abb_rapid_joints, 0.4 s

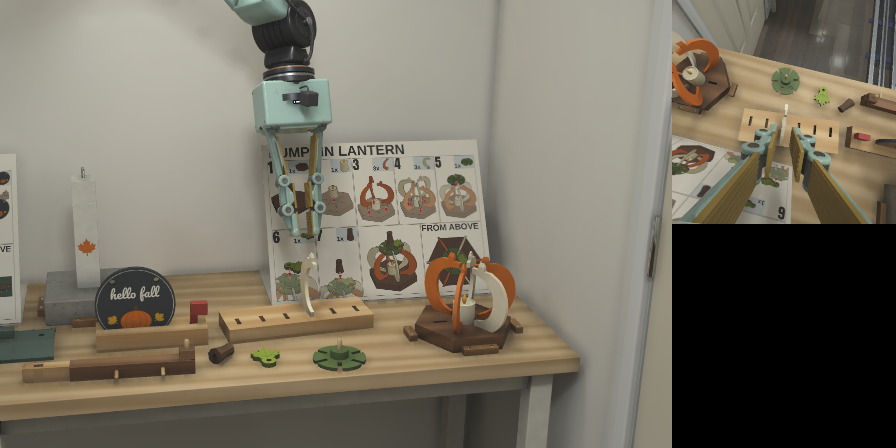R joints -30 51 84 -23 56 129, 818 331 178, 4 -36 -93, -99 -11 0, 21. Torso joints 191. Camera 496 -1326 728, 21 93 -31, 98 -22 2
MoveAbsJ [-30.3,50.9,84.1,-23.4,56.3,129.3], vmax, fine, tool0;
g_MoveTo 21.0;
Set_torso [191.0];

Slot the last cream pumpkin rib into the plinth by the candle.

MoveAbsJ [-30.0,51.5,84.2,-23.4,55.8,129.7], vmax, fine, tool0;
